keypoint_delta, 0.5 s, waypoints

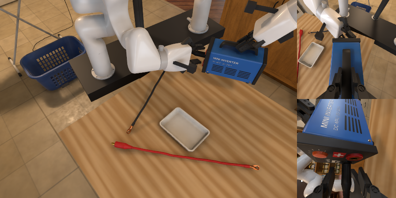R 166 534 605, 91 22 36, -12 96 -27, 53. L 303 433 539, -55 81 22, 39 1 92, 20. Camera 1492, -4 80 59, 100 5 0

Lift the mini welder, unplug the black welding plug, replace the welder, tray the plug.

R502500501495539488504463509 L501498500491498483506498519
